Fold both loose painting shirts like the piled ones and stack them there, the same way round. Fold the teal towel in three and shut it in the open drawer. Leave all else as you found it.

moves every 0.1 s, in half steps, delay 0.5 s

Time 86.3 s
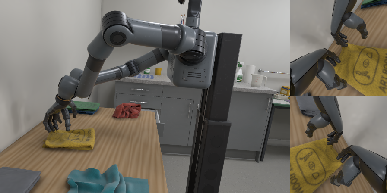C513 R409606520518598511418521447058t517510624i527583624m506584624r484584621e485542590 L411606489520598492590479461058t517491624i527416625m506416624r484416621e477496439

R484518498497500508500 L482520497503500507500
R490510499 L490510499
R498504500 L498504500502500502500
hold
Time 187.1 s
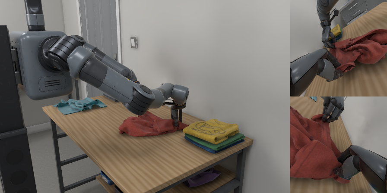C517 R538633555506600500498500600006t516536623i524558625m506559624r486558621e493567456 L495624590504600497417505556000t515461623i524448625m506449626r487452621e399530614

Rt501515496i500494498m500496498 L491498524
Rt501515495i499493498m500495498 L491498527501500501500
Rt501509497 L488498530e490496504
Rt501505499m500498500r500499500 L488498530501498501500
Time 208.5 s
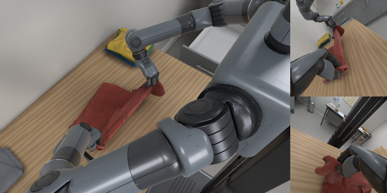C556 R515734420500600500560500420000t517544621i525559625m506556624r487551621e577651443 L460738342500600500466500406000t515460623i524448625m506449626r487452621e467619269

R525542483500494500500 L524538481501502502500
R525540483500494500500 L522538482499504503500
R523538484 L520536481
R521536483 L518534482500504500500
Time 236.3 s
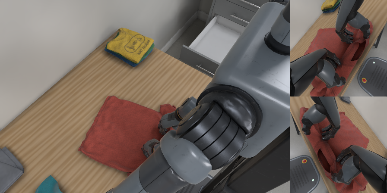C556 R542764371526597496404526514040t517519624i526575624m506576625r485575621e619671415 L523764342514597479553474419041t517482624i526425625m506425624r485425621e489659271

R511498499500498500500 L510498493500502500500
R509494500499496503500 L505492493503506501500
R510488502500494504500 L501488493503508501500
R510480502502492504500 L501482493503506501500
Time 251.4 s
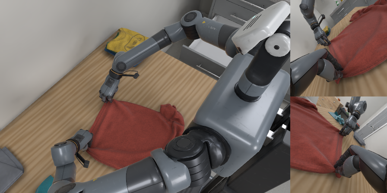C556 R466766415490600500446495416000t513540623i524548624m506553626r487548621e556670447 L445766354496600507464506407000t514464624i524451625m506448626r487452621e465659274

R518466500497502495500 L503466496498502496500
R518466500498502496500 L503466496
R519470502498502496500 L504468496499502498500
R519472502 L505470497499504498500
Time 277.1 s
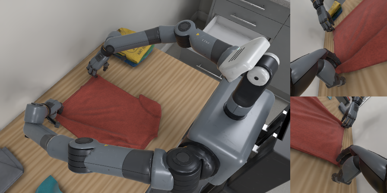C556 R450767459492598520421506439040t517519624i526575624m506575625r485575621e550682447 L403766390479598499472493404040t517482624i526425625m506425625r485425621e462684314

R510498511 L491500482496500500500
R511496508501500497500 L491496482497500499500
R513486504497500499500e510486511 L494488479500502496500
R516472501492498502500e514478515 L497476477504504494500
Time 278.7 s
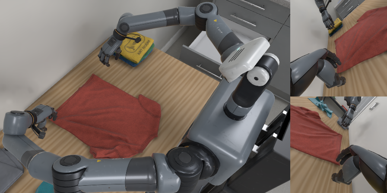C556 R467743460494600508425500434040t517519624i526575624m506575625r485575621e568668458 L406744370491600503466499406040t517482624i526425625m506425625r485425621e459668294

R547472478496496497500 L538472465498504496500
R547476478496496497500 L537474468498504496500
R547480478496498497500 L537476468500502496500
R545482477498498496500 L537480468500502496500
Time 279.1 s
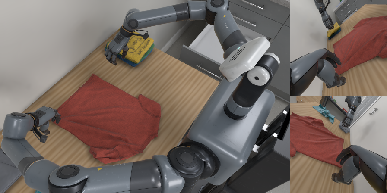C556 R477736456496600505426500433040t517519624i526575624m506575625r485575621e578662460 L413737363493600502464499407040t517482624i526425625m506425625r485425621e461659284

R545486477498498496500 L538480469498502496500
R543488478496498497500e538482494 L537482470498502496500
R544490480496498497500 L537486470498502496500
R540490482 L536488473498502496500
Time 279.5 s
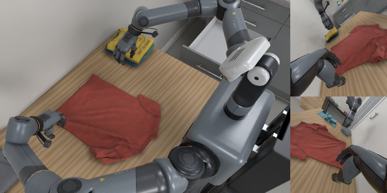C556 R487729451497600503428500431040t517519624i526575624m506575625r485575621e588658461 L421731355495600501461499408040t517482624i526425625m506425625r485425621e465653275

R537494481499498498500 L532492475498504496500
R534496483496498497500 L529492478
R521498489 L520494486
hold
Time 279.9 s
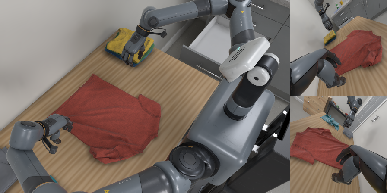C556 R496727447498600502428500430040t517519624i526575624m506575625r485575621e597655461 L429727350497600501461500408040t517482624i526425625m506425625r485425621e470650266

hold
hold
R501506484 L511508495499498498500t500498500i500502500m500502500r500502500
R503512470 L521514489i500501500m500501500r500505500
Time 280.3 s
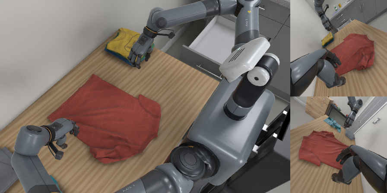C556 R505725443500600500429500429040t517519624i526575624m506575625r485575621e605653459 L437725344499600500459500409040t517482624i526425625m506425625r485425621e474649260

R504516460 L529516486502496499500t500488498i500506499m500503499
R503518453 L530520485502494499500t500498500i500502500m500502500r500502500
R502524450 L532524484502494499500t500494499i500504500m500503500r500501500
R503528449501500502500 L535526485502494499500t501483496i499510498m500507499
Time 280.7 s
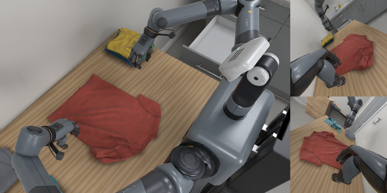C556 R505725442500600500429500429040t517519624i526575624m506575625r485575621e605653459 L437725344500600500459500409040t517482624i526425625m506425625r485425621e475649259

R506532445 L538528487502494499500t500498500i500501500m500501500
R505532444e486502503 L539530489502494499500t499506502m500500501
R507536443 L539534489502494499500t499511502
R505538444 L539536489502494499500
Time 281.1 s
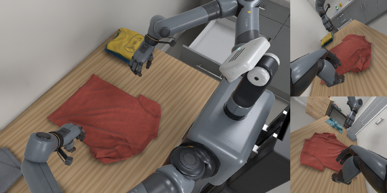C556 R506729433500600500430500429040t517519624i526575624m506575625r485575621e605653459 L443729341500600500462500407031t517475623i526429624m506428624r485429621e478650255

R506542445 L539538489502494499500
R507542447499500503500 L537536493503494501500m500500499
R509542451 L536536495502494499500
R510542453 L535538498502494499500
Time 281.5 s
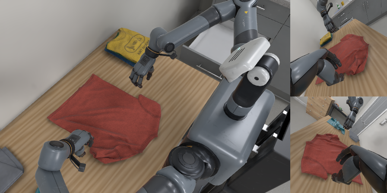C556 R507736421500600500430500429040t517519624i526575624m506575625r485575621e603654460 L452736338501600502467502406026t517473623i526431624m506430625r485430621e482651250

R509544455 L531538500
R507544461 L530536501502498499500
R507540465 L526534503502498499500
R507538470 L524530503
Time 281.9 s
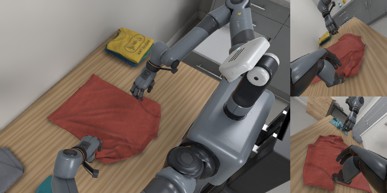C556 R508745409499600499430499429040t517519624i526575624m506575625r485575621e599658461 L460744336501600503471503404029t516476623i526430624m506430625r485430621e484652247

R507536474501502502500 L521526505500498500500
R507530479 L518524504500496500500
R505516488 L510514502
hold
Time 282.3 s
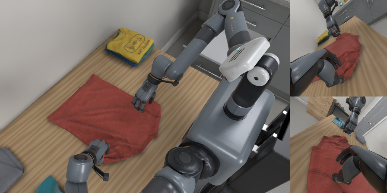C556 R510753400499600499430499429040t517519624i526575624m506575625r485575621e594666462 L466751336501600504473504404030t517476623i526430624m506430624r485430621e484653248

R500500500
hold
hold
R500504500 L498504501
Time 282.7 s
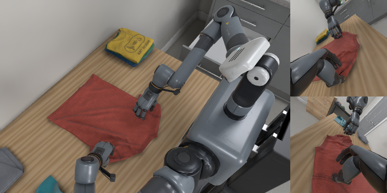C556 R512761394499600499430499429040t517519624i526575624m506575625r485575621e593674462 L471758337501600504476504403030t517476623i526430624m506430624r485430621e481655249

R500508500 L498508501
R500510500 L500512500
R500510500 L500514500
R500512500 L498516501
R500512500 L498518501
R500512500 L500518500
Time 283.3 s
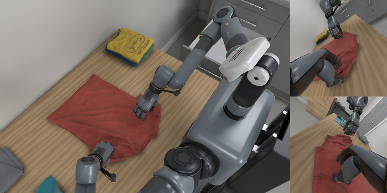C556 R512762394499600499430498429040t517519624i526575624m506575625r485575621e593676462 L471758337501600504476504403030t517476623i526430624m506430624r485430621e481656249

R500514500 L500518500
R501514502 L500518500
R501512502 L500516500
R500512500 L500516500
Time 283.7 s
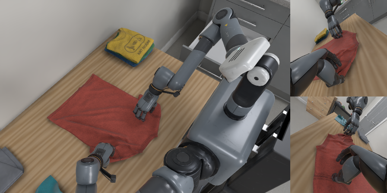C556 R512764394499600499430498429040t517519624i526575624m506575625r485575621e593677462 L470761338501600504475504403030t517476623i526430624m506430624r485430621e480657250

R499512498 L500514500
R500510500 L500512500
R501510502m500501500 L500510500
L500508500
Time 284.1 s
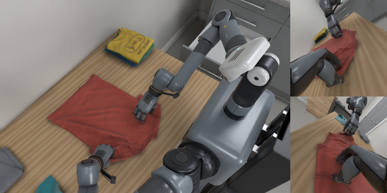C556 R512767394499600499430498429040t517519624i526575624m506575625r485575621e592679462 L470765338501600504475504403030t517476623i526430624m506430624r485430621e478659251

hold
L499506498502500499500m500499501
Rt501501500i500500501m500502501 Lt501500501
hold
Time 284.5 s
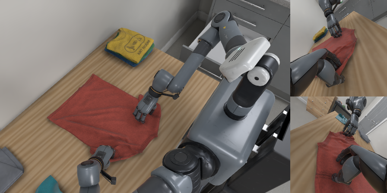C556 R512769394498600499430498429040t517518624i526575624m506574624r485575621e592681462 L470768338501600504475504403029t517476623i526430624m506430624r485430621e477661252

hold
Ri500501500 Lt501496500i500504500m500505500r500505500
Lt500495500
Li500504500m500505500r500505500
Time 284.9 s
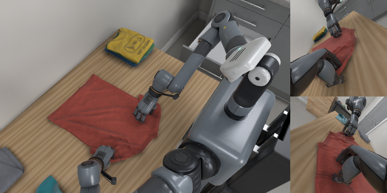C556 R512769394498600499430498429040t516518623i526575624m506574624r485575621e592681462 L470769338501600505475505403029t516476623i526430624m506430624r485430621e477662252

L499508503t501495500i500504500m500505500r500505500
Lt501494500i500504500m500505500r500505500
Lt501493500i500505500m500505500r500505500
Ri500501500 Lt501492499i500505500m500505500r500505500
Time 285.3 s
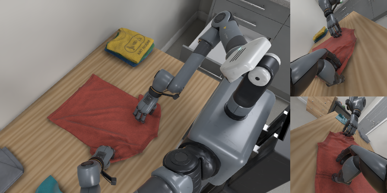C556 R512769394498600499430498429040t517518623i526574625m506575625r485575621e592681462 L470768337501600505475505403026t516475624i525432625m506432625r486432621e477662252

Rm500502500 Lt501490499i500505500m500505500r500505500
Rt501502500 L499508503i500505500m500505500r500505500
Lt500491499i500505500m500505500r500505500
Lt500492499i500505500m500505500r500505500
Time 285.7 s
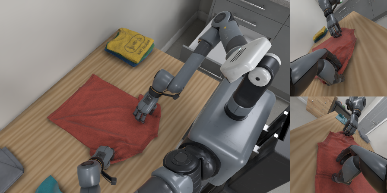C556 R512769394498600499430498429040t517518623i526575625m506575625r485575621e592681462 L470768337501600504475504403020t516475624i525437625m506439625r486439621e477661252

Lt500492499i499505500m500505500r500505500
R500510500m500501501 Li499506499m500505500r500505500
Lt500494500i499506499m500502500
L498508496t501496499i500502499
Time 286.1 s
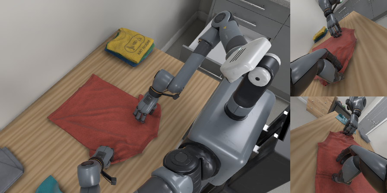C556 R512769394498600499430498429041t517518623i526575625m506575624r485575621e592681462 L470768338501600504475505403008t517469624i524443625m506445625r487445621e477661252

Ri500501501 Lt502480493i499511496m500505498
Rt501502501 Lt505466484i498521491m500510495
Lt507457475i498527486m500514492
Ri500502500 Lm500513493r500501500
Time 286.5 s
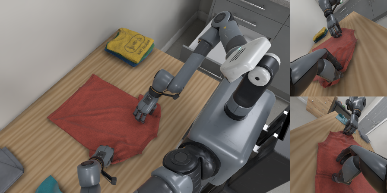C556 R512769394498600499430498429040t517518623i526575625m506575624r485575621e592681462 L470768338501600505475505403000t516465624i524448625m506450625r487451621e477662252

hold
Rt501501500
Rt501501499
hold
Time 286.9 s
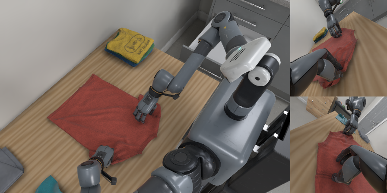C556 R512769394498600499430498429040t517518624i526574625m506575625r485575621e592681462 L470768338501600505475505403000t516463624i524449625m506451624r487452621e477662252

L497506499
hold
hold
Ri500502500 L498506501
hold
hold
Lt507458476
Rt501502500
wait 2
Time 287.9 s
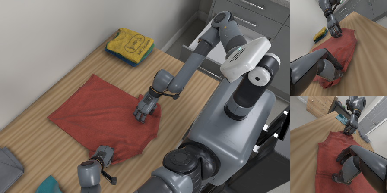C556 R512769394498600499430498429040t517518623i526575625m506575625r485575621e592681462 L470769338501600505475505403000t516462624i524448625m506451624r487453621e477662252

hold
L498500496
L496494493
L495490491
L497490490500502500500
L497492490500504500500
L496496488500506500500
L494500488500508500500
L494500488500508500500
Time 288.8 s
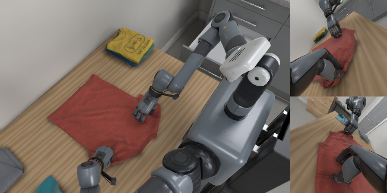C556 R512769394498600499430498429040t517518623i526575625m506575625r485575621e592681462 L470768337501600505475505403000t516462624i524448625m506451624r487453621e478661252

L496500488499508498500
Rt501502501 L497500490497510499500
L495500491498510501500
L495500491500508500500
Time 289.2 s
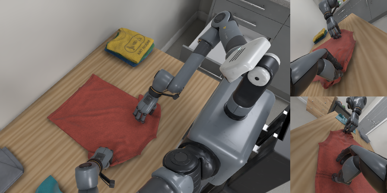C556 R512769394498600499430498429040t517518623i526575625m506575625r485575621e592681462 L470766335501600505473505404000t516462624i524448625m506451624r487453621e479660250

L495502491500506500500
L495502491500506500500
Rm500501500 L496500493500506500500
Rt501502499i500499500 L498500496500506500500
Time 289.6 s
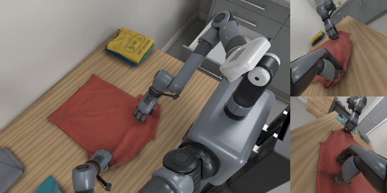C556 R512769394498600499430498429041t517518624i526576625m506575625r485575621e592681462 L469766332502600504465505406000t516462624i524448625m506451624r487453621e479659250

hold
hold
Ri500498501 L497500499
Rt500501500
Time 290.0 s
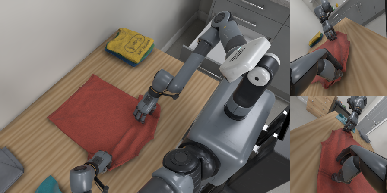C556 R512769394498600499430498429041t517518624i526577625m506575625r485575621e592681462 L469766330502600505461505408000t516462624i524448625m506451624r487453621e480659250

Ri500498500
R505512502 L502502499 B501500501
R512512501 L506502499500502500500 B504500503
R517510498 L510500497 B507500506
R521510496501502497500 L513500495499502498500 B509500508
R524510495t500500501m500500501 L517502494 B511500510
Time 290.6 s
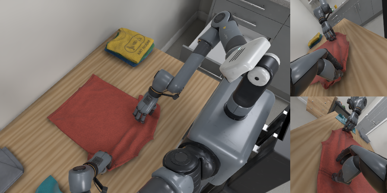C556 R512769393498600499430498429040t517519623i526576625m506575624r485575621e592681462 L469766330502600505459505409000t516462624i524448625m506451624r487453621e480659250

R529510492502504499500t500500501i500499500 L521502496500502500500 B513500511
R533512495t500501500 L521500498500504500500 B514500513
R534512496499504498500 L522500500500506500500 B515500513
R535512498499506498500m500501500 L522500500 B515500513
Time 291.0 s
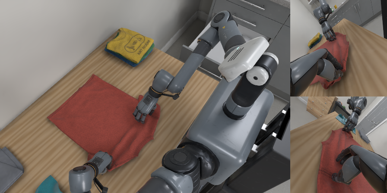C556 R512769393498600499430498428040t517519623i526575625m506576624r485575621e591681463 L469766330501600505459505409000t516462624i524448625m506451624r487453621e479659249

R535512498 L521502501499504498500 B514500512
R533512499500504500500m500502500 L520502504499506498500 B513500512
R530512501500506500500 L516500505500506500500 B512500511
R524512503501506497500t500503499 L512500505 B510500509
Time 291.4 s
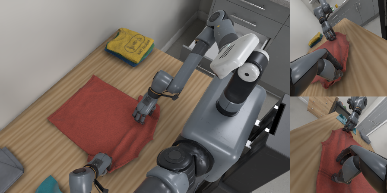C556 R511769392498600500431498427041t517517624i526575625m506574625r485575621e588683466 L469766328502600505461505408000t516462624i524448625m506451624r487453621e479659248

R520512504501504497500 L510500506500504500500 B507500507
R514512506500504500500 L506500508500504500500 B504500504
R511510508e506494499 L502500508
R507510510502502499500e498492501 L501500506500502500500
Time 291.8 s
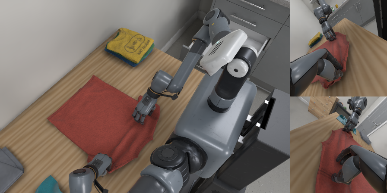C556 R511769392498600499432498427041t517517624i526575625m506575624r485575621e585683469 L469766328502600504461505408000t516462624i524448625m506451624r487453621e477659247

R506510508t500499501e497498499 L500500504
Ri500497499e500500500 L499500503500502500500
R505510509501504497500i500496499e510508497 L499500503
Rt500497501m500499501 L499500503
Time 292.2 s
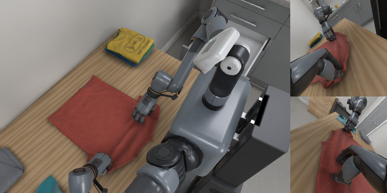C556 R511769392498600499431498427039t517519623i526575625m506575624r485575621e584683470 L468766329502600505460505408000t516462624i524448625m506451624r487453621e476659247

Rt499495501i500497500
Rm500498500
R503512505t500494501i500499500m500497500
Rt500494501
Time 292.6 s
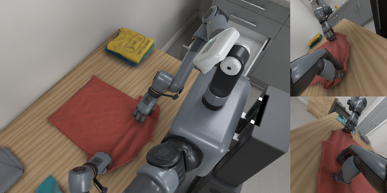C556 R512769393498600498431497428038t517522623i526577625m506577625r485575621e583682471 L468766330502600505459505409000t516462624i524448625m506451624r487453621e475659248

R501500502500500500500t500493501
R497496499t500493500i500501500e482484505
R493490499499500503500e451452509
R495482503i500502500e443426511
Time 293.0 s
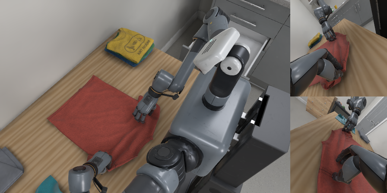C556 R512769393498600498430497429037t517521624i526573624m506577625r485575621e585682470 L468766330502600505459505409000t516462624i524448625m506451624r487453621e475659248

R500480504499502498500t500503500m500501500e457434504 Le498496501
R501480502t500504500e471450501
R496474502e470448497
R493466504e463432494
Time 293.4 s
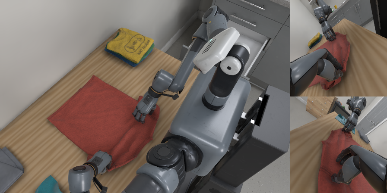C556 R512768393498600498430497429042t517515624i526573624m506574625r485575621e583681471 L468766330502600505459505409000t516462624i524448625m506451624r487453621e475659248

R488464504500500500500e466432490
R483466506503500501500e477444489
R473466509504500503500e481454489
R464466509e479460490
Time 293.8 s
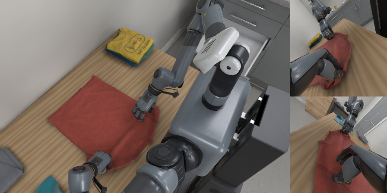C556 R512764394498600498430498429042t517517624i526575624m506575625r485575621e574668472 L468766330502600505459505409000t516462624i524448625m506451624r487453621e475659248

R454468510501500502500e474464488
R444468513502500504500e470464486
R435470513502500504500
R426470513502500504500
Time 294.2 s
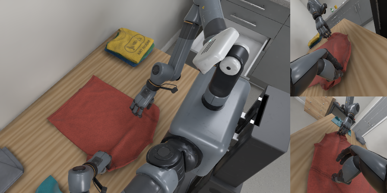C556 R508756395498600500430498429041t517518624i526575624m506575625r485575621e568655470 L468766330502600505459505409000t516462624i524448625m506451624r487453621e475659248

R418470515502500504500
R413472515502500504500
R409476515504500504500
R406480514504500504500
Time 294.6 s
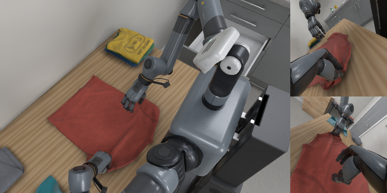C556 R498749398496600501430498429041t517518624i526575624m506575625r485575621e563646467 L468766330502600505459505409000t516462624i524448625m506451624r487453621e475659248

R409484510503500505500
R412488508
R418494506502500504500
R422498501503500505500
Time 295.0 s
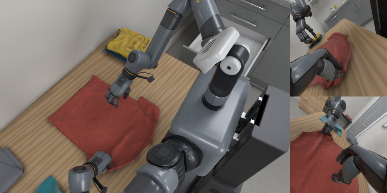C556 R479743400494600502430497429041t517518624i526575624m506575625r485575621e552639462 L468766330502600505459505409000t516462624i524448625m506451624r487453621e475659248

R428504498503502505500
R431506497503502505500
R430510495503500505500
R431514492503500505500
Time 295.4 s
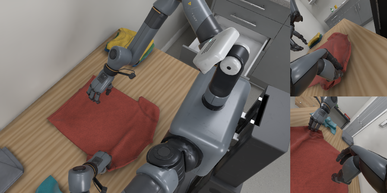C556 R459740402491600504430497428041t517518624i526575624m506575625r485575621e540636455 L468766330502600505459505409000t516462624i524448625m506451624r487453621e475659248

R433518491503500505500
R435518490501500506500
R438522489501500506500
R440524488503502505500
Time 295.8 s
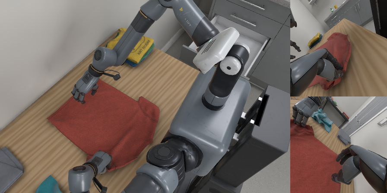C556 R443741401488599506430496429041t517518624i526575624m506575625r485575621e529638449 L468766330502600505459505409000t516462624i524448625m506451624r487453621e475659248

R444524486
R446524487502500504500
R449526488503500505500
R453526488503500505500e475550472
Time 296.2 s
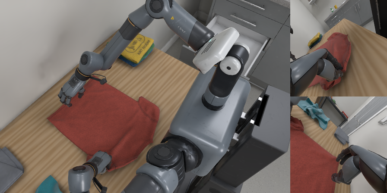C556 R428745399485599507430494429041t517518624i526575624m506575625r485575621e519645442 L468766330502600505459505409000t516462624i524448625m506451624r487453621e475659248

R459524489
R463522489502500504500
R476516492
hold
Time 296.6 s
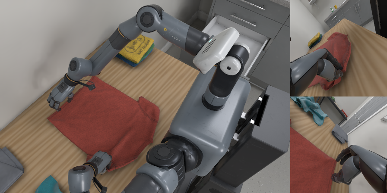C556 R417750396483598508430494429041t517518624i526575624m506575625r485575621e511653433 L468766330502600505459505409000t516462624i524448625m506451624r487453621e475659248

hold
hold
R501504497
R501508493
